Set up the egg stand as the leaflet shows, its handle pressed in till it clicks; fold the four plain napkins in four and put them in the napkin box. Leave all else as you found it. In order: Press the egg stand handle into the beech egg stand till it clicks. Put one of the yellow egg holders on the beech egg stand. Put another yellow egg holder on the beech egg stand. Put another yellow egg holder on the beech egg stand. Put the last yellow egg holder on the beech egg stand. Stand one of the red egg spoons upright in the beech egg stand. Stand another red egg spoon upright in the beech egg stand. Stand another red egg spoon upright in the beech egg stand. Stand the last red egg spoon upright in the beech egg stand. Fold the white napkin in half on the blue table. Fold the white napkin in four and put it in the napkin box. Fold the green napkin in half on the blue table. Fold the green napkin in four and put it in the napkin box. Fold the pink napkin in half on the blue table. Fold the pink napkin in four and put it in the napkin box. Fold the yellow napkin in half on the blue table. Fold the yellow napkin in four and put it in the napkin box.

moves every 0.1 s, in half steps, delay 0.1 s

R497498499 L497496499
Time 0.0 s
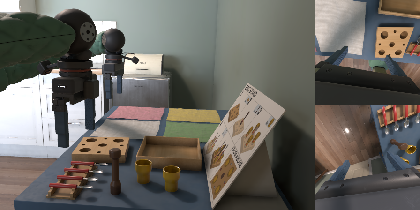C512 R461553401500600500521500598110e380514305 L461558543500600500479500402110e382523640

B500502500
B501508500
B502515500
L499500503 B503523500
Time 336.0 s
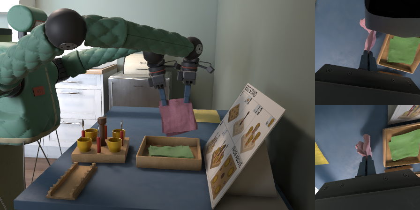C512 R533566548490599502498502400003e435495475 L511568548518598500497501400003e487501673

R498502501499500507500 L496498500493500508500
R496500502500500504500 L496496502
R496498502
hold
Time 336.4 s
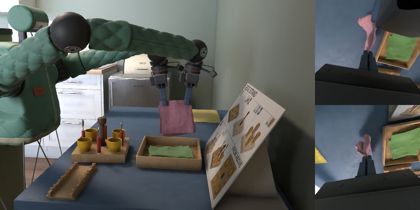C512 R533567548486599502498502400003e436496476 L511568548515599497497498400003e487503675

hold
hold
hold
hold
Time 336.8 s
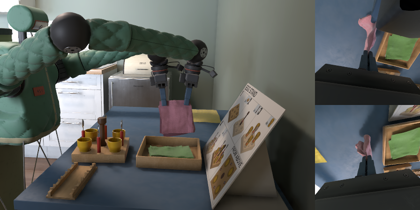C512 R533567548486599502498502400003e436496476 L511568548515599497497498400003e487503675

R499498498 L496498497
R496500493 L496502493
R496506484 L494506485501500502500
R495508478501500502500 L494508476
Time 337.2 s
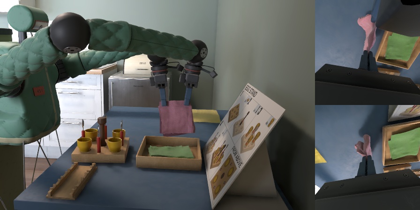C512 R533567546486599502498502400003e435497475 L511569547514599498497498400003e487504673

R494510472 L493510470498498501500e507514462
R493510467 L492510468e505512463
R492510465502500499500 L491508466498500501500
R492510465503500501500 L492510465
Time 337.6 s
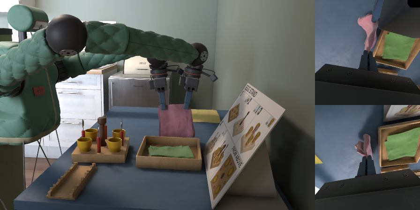C512 R532570540485599503498503400003e433499470 L509571540513599497498498400003e488505666

R494508464e499518489 L494510464496500502500
R494508464e500514491 L494508464496500500500
R495506466502500499500 L495506466
R495506466 L493506467
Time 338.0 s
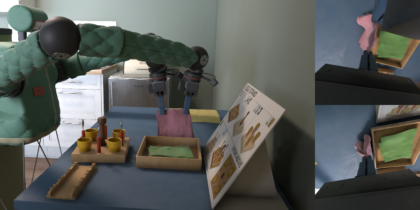C512 R531573532484599504498504400003e430500466 L509574532513599496498496400003e488507659

R494508464504500500500 L494510464
R495510466504500500500 L495512466
R495512466506500499500 L493512467
R497512470507500501500 L494512469e499518462
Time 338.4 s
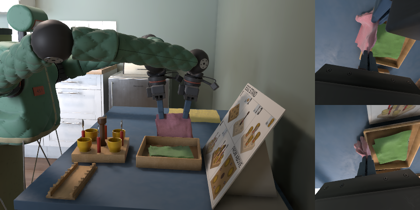C512 R530576524485599508498507400003e426504460 L508577524513599496498496400003e488509652

R495512471509500500500 L494514469e499520457
R495514471509500500500 L495516471e499522462
R495516471508500498500 L495518471
R496518472506500499500 L496518472
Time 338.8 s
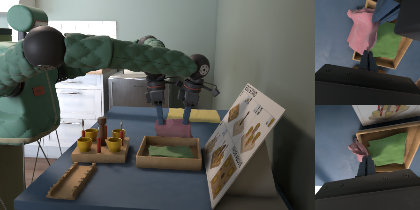C512 R529579517485598514498514401003e423508455 L507581517513599496498496400003e488511644

R496520472507500501500 L495520473
R496522472509500500500 L495520473
R495520473509500500500 L495520473500500500500
R495520473509500500500 L495520473503500501500
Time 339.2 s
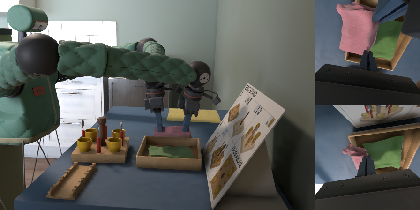C512 R529584510485597520498520402003e420513450 L507586511513599496498496400003e487515638

R496520472509500500500e503528494 L495520473504500500500
R496518472508500498500 L496520472504500500500
R496516472506500499500 L495518473506500499500e488520445
R495518471509500500500 L495518473506500499500e487520443
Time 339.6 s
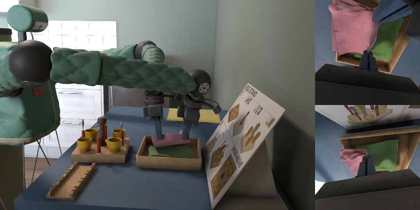C512 R528590503485595527498527404003e417517447 L506591504513599500498500400003e486517629

R495516471511500499500 L494514469506500499500e486526441
R495512471509500500500 L494512469507500501500e484528438
R496508468507500501500 L496510468e483526441
R496506468504500500500 L494508469504500500500
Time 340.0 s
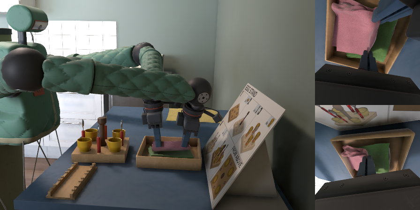C512 R527593497485593533498533406003e415522443 L505594497513599505498505400003e483519619

R495504471 L495506471
R495502473 L495502473502500499500
R497500481 L495500482
R497498490 L497498490
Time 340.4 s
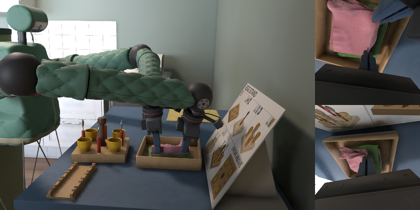C512 R527595490485593534498534406003e413523441 L504596491513599507498507400003e480521612

R498496496
L498496501
hold
hold
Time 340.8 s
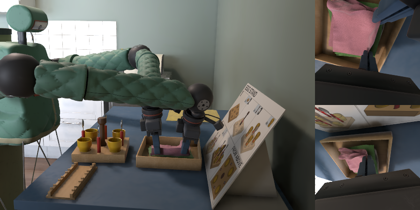C512 R527595489485593534498534406003e412523441 L504596490513599507498507400003e480521611

R499494503500500500519 L496494502500500500519
R498492501
L498494501
hold
R499496503
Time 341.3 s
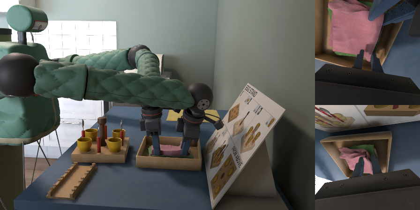C512 R527595489485593534498534406022e412523441 L504596489513599507498507400022e480521611

L497496504
hold
hold
hold
R498494496 L499494498
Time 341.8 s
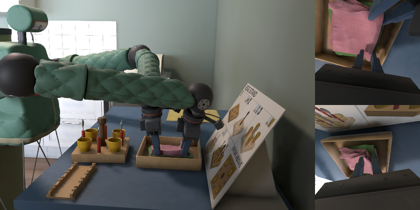C512 R527595489485593534498534406022e412523441 L504596490513599507498507400022e480521611

R498490492 L498490492
R497484486 L498482483
R495474482500500500504 L498474480500500500504
R494462485 L497464486
